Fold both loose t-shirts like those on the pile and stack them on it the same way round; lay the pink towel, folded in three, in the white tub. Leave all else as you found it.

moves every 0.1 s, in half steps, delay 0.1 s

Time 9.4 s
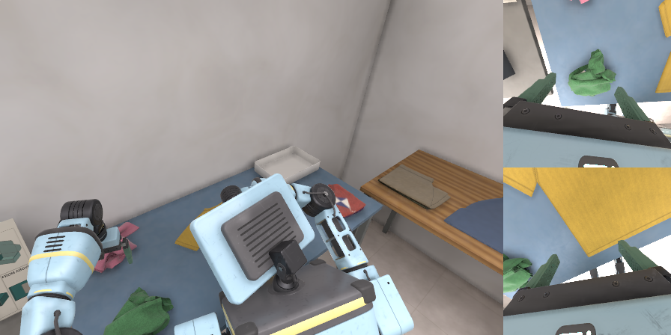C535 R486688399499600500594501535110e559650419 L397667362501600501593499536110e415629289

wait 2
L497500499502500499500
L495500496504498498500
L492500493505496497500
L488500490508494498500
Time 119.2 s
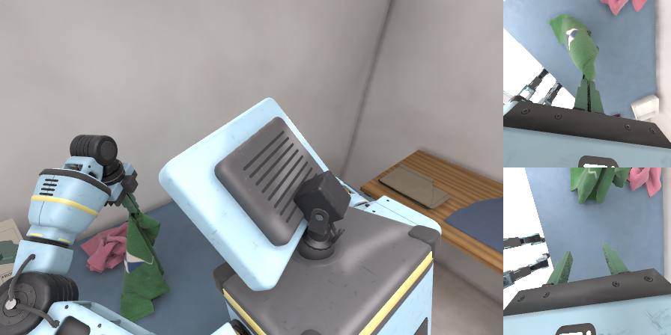C535 R470650390464593498437477574057e549627433 L418627382513598514506485599002e408611306

R499502507528478506500 L512498510501488497500e503488501
R499504507530480505500 L514500509502488499500
R499506507530480505497 L515500508500488500500
R499504507528478506500 L514498509502488499500
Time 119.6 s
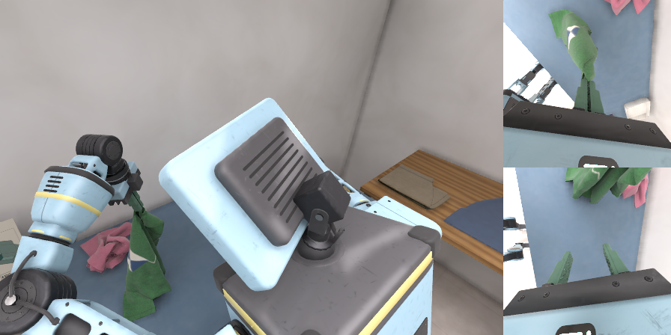C535 R470652392459591512428460556057e549625433 L421628384513598516497485599002e408609306

R499506507528478506500 L514500509501488497500
R499506507530478505500 L514500509501488497500
R498504505530478505500 L514498509502488499500
R499504507527478504500 L512498510502488499500
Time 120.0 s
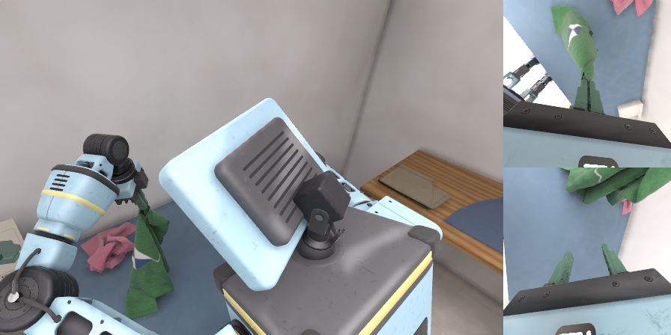C535 R470653393453585524422447533054e549623433 L424627386513598517488484598002e408608308

R501504506527478504497 L514500509500490500500
R501504506530478505497 L514500509500488500500
R499506507528478506500 L514500509502488499500
R499506507528478506500 L512500510502488499500
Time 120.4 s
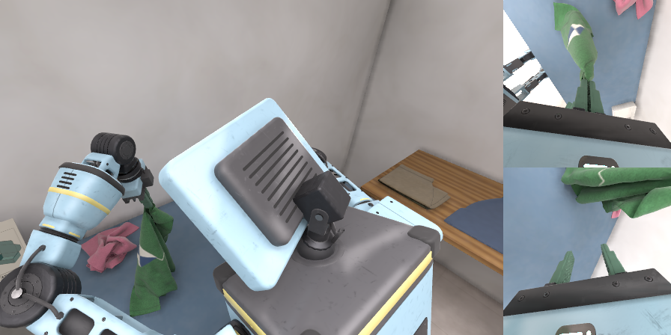C535 R470654395445577533421440508051e551621434 L426627388511598519480484597002e409608309

R499504507528478506500 L512500510501488497500
R498504505530478505500 L514498509501488497500
R499506507530478505500 L514498509502490499500
R499506507528478506500 L514500509500488500500
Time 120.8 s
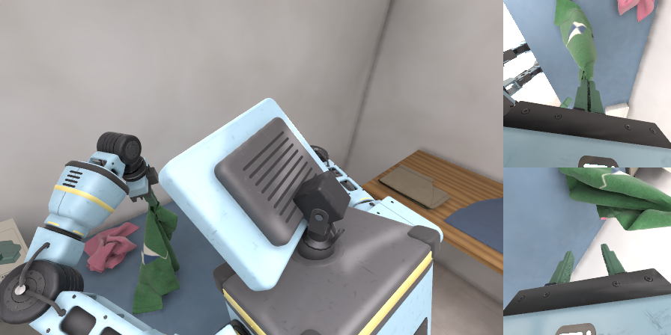C535 R469655396436566539424438481051e553620435 L429627390511597520471484594002e409608310

R499504507528478506497 L514500509500488500500
R499504507528478506497 L514500511502488499500
R499506507530478505500 L514500509501488497500
R499506507530478505500 L513500507501488497500
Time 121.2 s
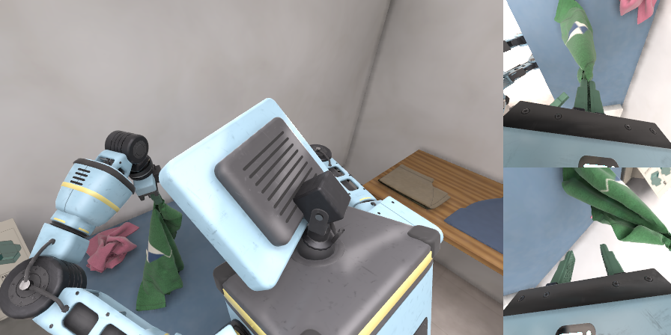C535 R469656398427555540432441456048e557620436 L432627392509597522463483591002e410607312

R498506505528478506500 L512500510502488499500
R499506507528478506500e519494506 L514498509502488499500e506490503
R501506506528478506500 L514498509500490500500
R501504506528478506500 L507500505500494500500
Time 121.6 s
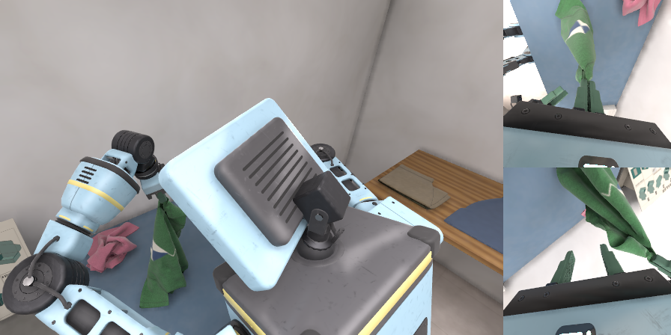C535 R469658399418543538443451434048e561619438 L435627394508597523454483587002e411606313

R499504507528478506497
R497506506530478505500 L500500500
R498506505530478505500
R499504507528478506500
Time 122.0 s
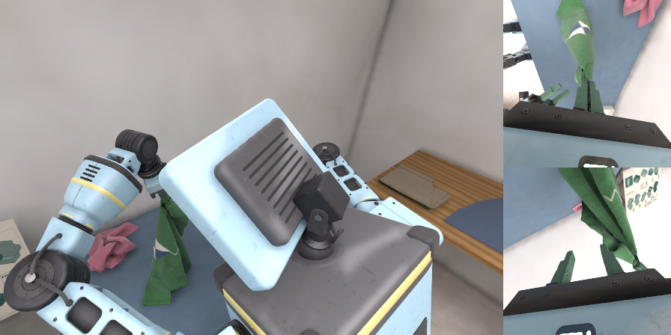C535 R469659401411531532458465416048e566620439 L436627394508597524452483586002e411606314

R499504507528478506500
R499506507528478506500
R499506507528478506500
R499506507528478506500
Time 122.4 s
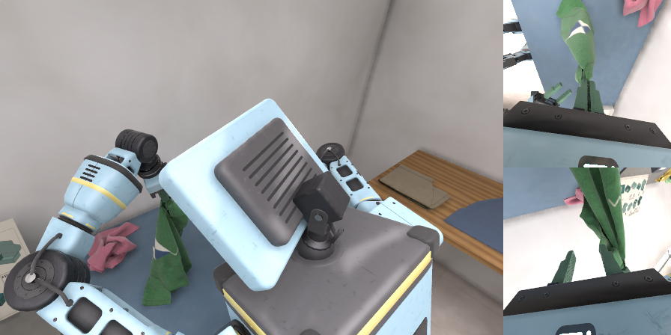C535 R468660402405521523474483405045e572621440 L436627394508597524452483586002e411606314

R498504505527480504500
R500502504517488502500
hold
hold
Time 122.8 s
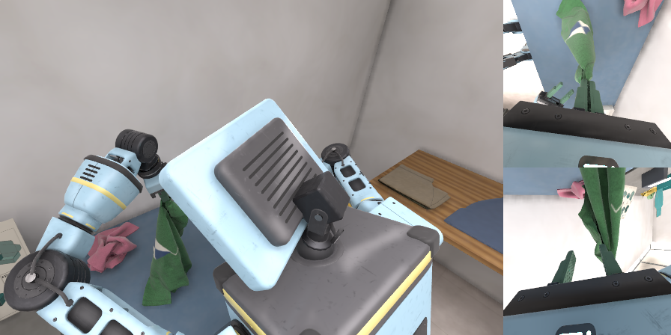C535 R468661403402515513487500401045e577621441 L436627394508597524452483586002e411606314

hold
R486504491501510502497
R475506482503520505495e426516489
R469506475504524507500
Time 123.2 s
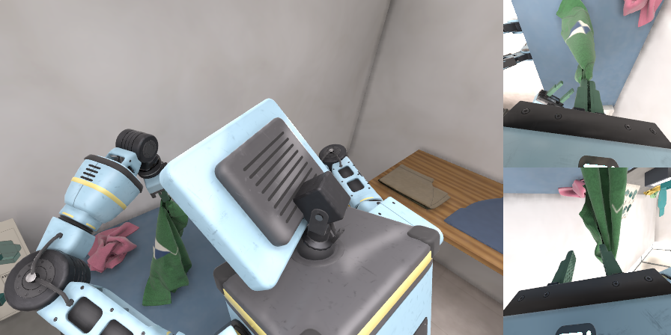C535 R467661402403514518482501402040e575622441 L436627394508597524452483586002e411606314

R470506477503526505500
R474506480503526505500
R475504482504526507496
R477504482504526507500
